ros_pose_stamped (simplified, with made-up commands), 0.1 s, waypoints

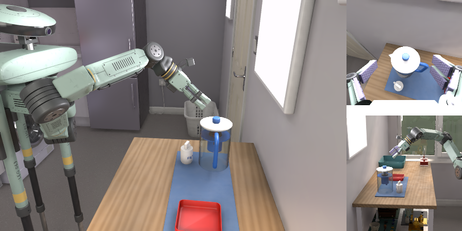R 742 166 289, 67 34 -66, 45 -89 0, 120. Base. Camera 946 -754 615, -30 87 -39, 95 32 0
pose: {position: {x: 0.7424, y: 0.1661, z: 0.2887}, orientation: {x: -0.887, y: -0.212, z: -0.399, w: 0.094}}
gripper: {position: 0.1200}
base: {forward: 0.0000, left: 0.0000, turn_left: 0.000}

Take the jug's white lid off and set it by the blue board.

pose: {position: {x: 0.7471, y: 0.1679, z: 0.2837}, orientation: {x: -0.887, y: -0.212, z: -0.398, w: 0.094}}
gripper: {position: 0.0799}
base: {forward: -0.0002, left: 0.0000, turn_left: 0.000}
